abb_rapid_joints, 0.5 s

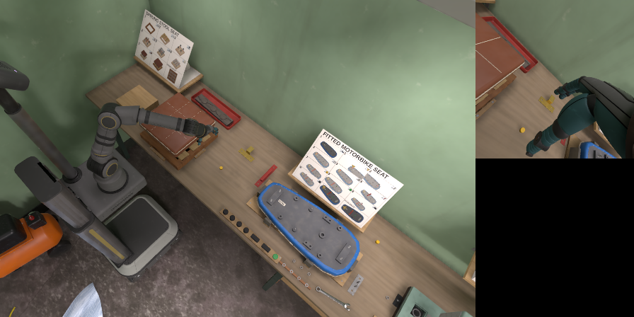R joints -12 23 -59 94 52 53 -61, 490 -222 283, -4 0 -100, 100 -5 -4, 81, tips 13 -11 103, 18 88 105, 4 89 105. Torso joints 555. Base. Camera -79 -826 1515, 41 29 -86, 67 -74 7
MoveAbsJ [-12.4,23.5,-58.6,94.1,52.0,53.1,-61.2], vmax, fine, tool0;
g_MoveTo 80.6;
Set_thumb [13.1,-10.9,103.2];
Set_index [17.9,88.2,104.6];
Set_middle [3.6,89.5,105.1];
Set_torso [555.0];
Set_base [0.0,0.0,0.0];

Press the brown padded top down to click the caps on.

Stop;
